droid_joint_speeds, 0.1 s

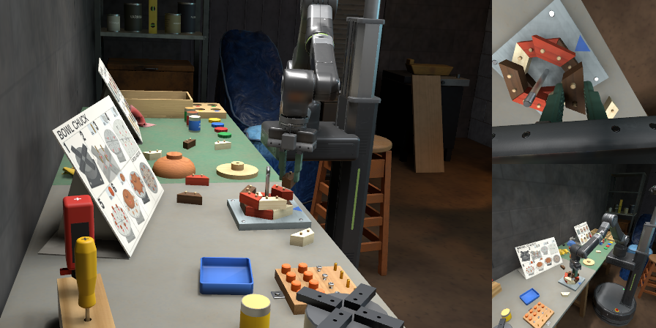R joints -77 60 54 0 66 17, 272 626 117, 0 -1 -100, -87 50 0, 25. Torso joints 475. Base. Camera 659 1884 527, -21 -94 -28, -98 20 5

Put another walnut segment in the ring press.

[0.00, 0.01, -0.01, 0.00, 0.00, 0.00, 1.00, -0.001, 0.000, 0.000, 0.00]
